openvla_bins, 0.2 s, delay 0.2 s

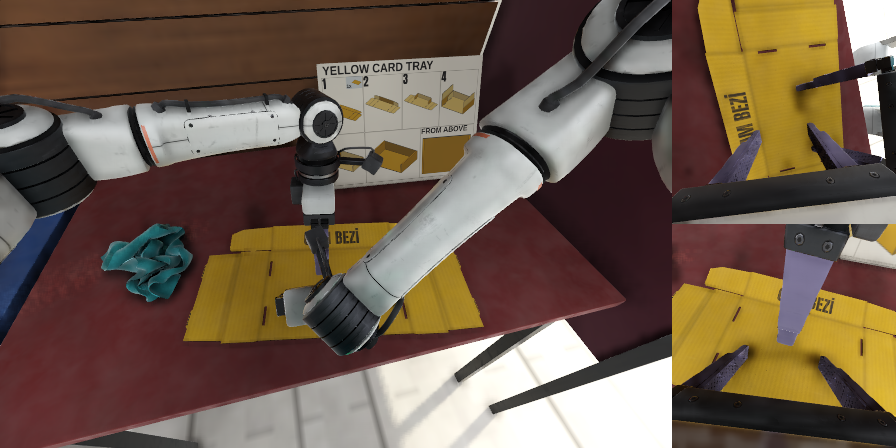R -18 130 526, -9 16 98, 99 -13 11, 128. L -27 52 539, 0 77 64, 4 64 -77, 84. Base. Head 0 49. Camera 500, 0 -66 -75

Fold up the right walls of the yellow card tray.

128 128 128 128 128 128 255 128 135 145 149 128 128 167 128 128 128 128 128
